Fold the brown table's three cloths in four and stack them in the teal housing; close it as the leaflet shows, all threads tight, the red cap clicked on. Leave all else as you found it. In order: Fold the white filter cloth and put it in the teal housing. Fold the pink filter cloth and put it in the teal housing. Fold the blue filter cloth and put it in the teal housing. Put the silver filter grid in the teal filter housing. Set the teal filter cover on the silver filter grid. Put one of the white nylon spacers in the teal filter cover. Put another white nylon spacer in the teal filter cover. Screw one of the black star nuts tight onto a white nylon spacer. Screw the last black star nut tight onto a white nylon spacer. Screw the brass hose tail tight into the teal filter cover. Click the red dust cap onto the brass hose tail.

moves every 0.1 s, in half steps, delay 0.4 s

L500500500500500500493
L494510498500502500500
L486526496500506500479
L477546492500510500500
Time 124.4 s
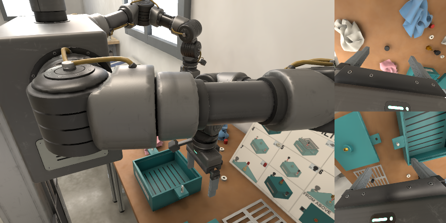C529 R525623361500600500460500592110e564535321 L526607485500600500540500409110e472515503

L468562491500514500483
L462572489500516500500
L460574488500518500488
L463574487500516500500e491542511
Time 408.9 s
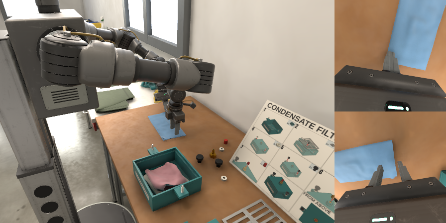C529 R508649466498600506538506408041e524557408 L499656522518590461409501460000e439556563

hold
hold
R503502502
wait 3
R499506502
R499512502499502502500
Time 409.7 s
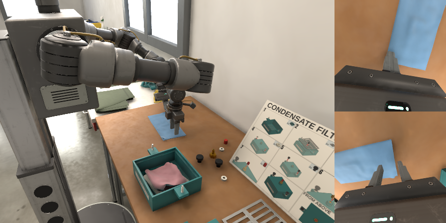C529 R508649466498600506537506407041e524557408 L499656522518590461409501460000e439556563

R499518502
R501522503500502500500
R499524504
R499524504502502501500
R501518503
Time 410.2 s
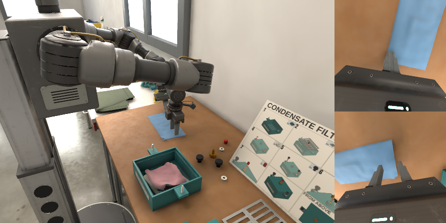C529 R508650466498600506537506407041e523558408 L499656522518590461409501460000e439556563

R500514500
hold
hold
hold
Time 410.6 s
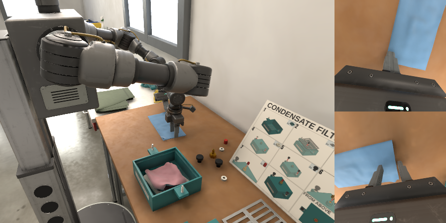C529 R508654467497600506536506407041e522561409 L499656522518590461409501460000e438556563

hold
R502502501
R502504501
R501506503
R501506503
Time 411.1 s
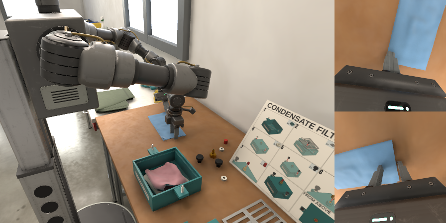C529 R507656466497600506536507407041e522562408 L499656522518590461409501460000e439556563

R501506503
hold
hold
R501506503502500501496
hold
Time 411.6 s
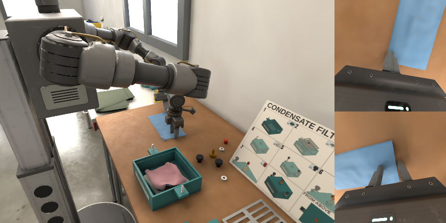C529 R508657467497600506536506407041e521562409 L499656522518590461409501460000e439556563

R499504504502500501493
R497504508503500502500
R496504509505500503496
R497504508
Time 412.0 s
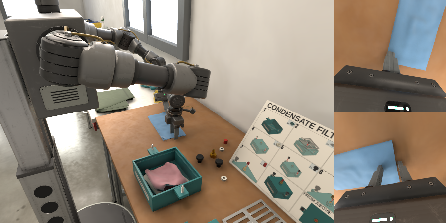C529 R508657467498600506536506407041e521562409 L499656522518590461409501460000e439556563

R496504509506500502494
R497504512
R496504509505500503496
R496504509505498503500
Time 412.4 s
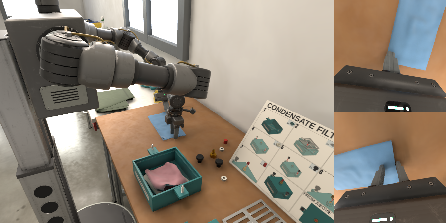C529 R508657467497600506535507407032e521563409 L499656522518591461409501460000e439556563

R497504508505500503496
R496506509505500503500
R498504506503500502497
R497504508
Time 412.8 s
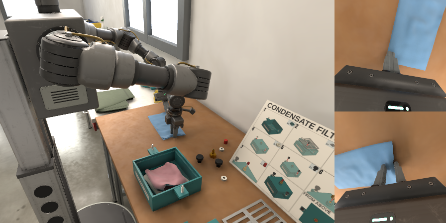C529 R507657468497600509535509407023e522563408 L499656522518591461409501460000e439556563

R498504506
hold
R499504504502500501500
hold
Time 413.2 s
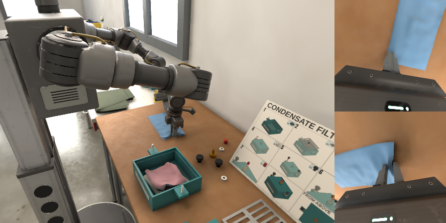C529 R507656468495599511535512407017e522563407 L499656522518591461409501459000e439556563

hold
R499506504502500501491
R499506504502500501491
R499506504502500501492
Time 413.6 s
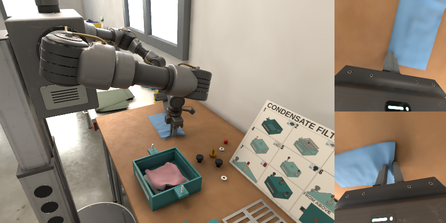C529 R507656469495599511535512407017e522563407 L499656522518590461409501460000e439556563

R502504501500500500495
hold
hold
hold
hold
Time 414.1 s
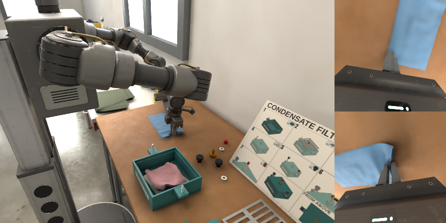C529 R506657469495599512535513407008e522564407 L499656522518590461409501460000e439556563

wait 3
R501506498
hold
hold
R501504498 L497496505
R500500500 L493480510499500502510
R500496500 L490458515496500499506
R499490502 L486442514491500496510
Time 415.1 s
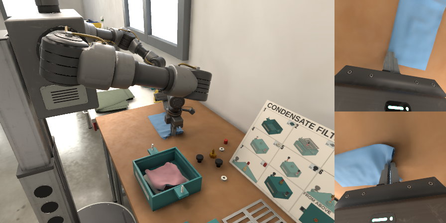C529 R506657470495599512535513407005e522564407 L499656522518590461409501460000e439556563

R498484503 L482434510481500492500
R498482503 L481434504473500490515
R497480505 L481434504470500487500
R497480508 L481434504470500487507
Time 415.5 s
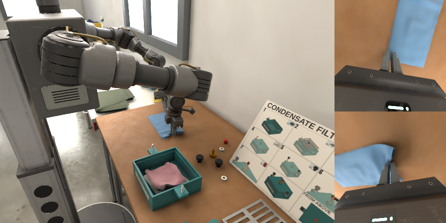C529 R507656470495599512535513407005e522563407 L498652523517590460409500460007e436553565

R497478508 L478430500470500487500
R497476508496500499500 L475430498472502488507e441484524
R496472507492500497500 L473428497473502490500e445482521
R496470509491498496500 L474428495473500490506e445486519
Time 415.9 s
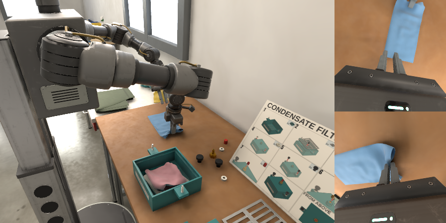C529 R506653470495599512535513407005e522562407 L495639525523582447409500459017e425549572

R496470509491498496500 L473432494476500489500
R496472509491500496500e491464532 L474440495479500491500
R496478507492500497500e492462531 L482452495484500495500
R497484505e493470524 L488464497489500495500
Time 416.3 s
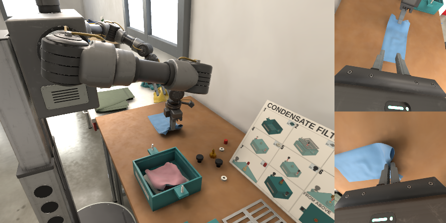C529 R505648472496599510535510407005e522558411 L490625525529568433408500460031e413546577

L493480496
R503496499498500499500 L497494498496500499503
R501500498
hold
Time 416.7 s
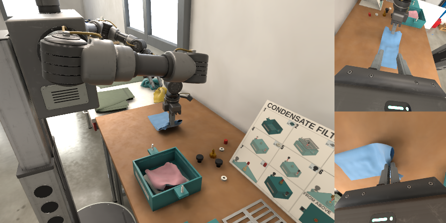C529 R505643474498600504536504407005e520552417 L485612524533556424409499460037e402545580

hold
hold
hold
hold
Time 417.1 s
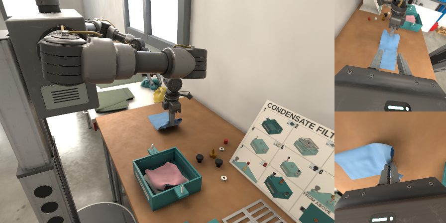C529 R505641474499600503536503407005e520550418 L484610523534553422409499460040e400544580

hold
R499500497
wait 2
R498498499
hold
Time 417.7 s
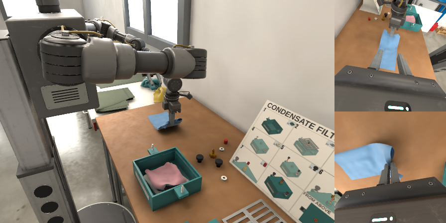C529 R505642474499600503536503407005e520550419 L484610524534553422409499460040e401544580

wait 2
R499484504
R497468508e499468512
R495448511498498499500e498444518
R495436516e495428523
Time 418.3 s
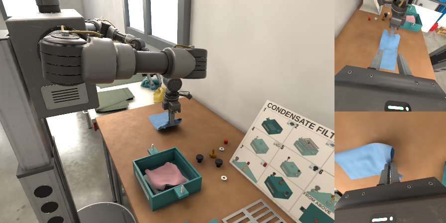C529 R504641474499600503536503407005e520550418 L484610524534553422409499460040e401544580

R495426516497498498500e491416525 Le500502500
R494426513e488410521
R497426508496498499500e487418516
R498426503497496501500
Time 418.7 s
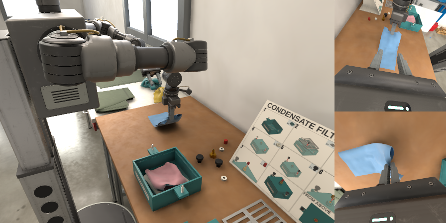C529 R504634476499600502537502407005e520544420 L484610524534553422408499460040e401544580

R500426500497492501500
R503426495500488500500e494426491
R506426492500486500500e493420486
R504426486500486500500
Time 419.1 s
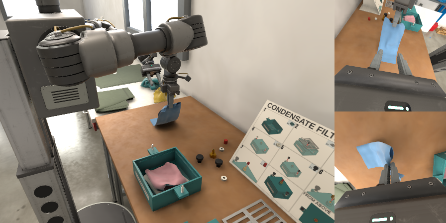C529 R503619478500600500538500407005e518527424 L484610524534553422408499460040e401545580

R506428480499486502500
R509432475499484502500
R513442470499482502500
R512450467499478502500
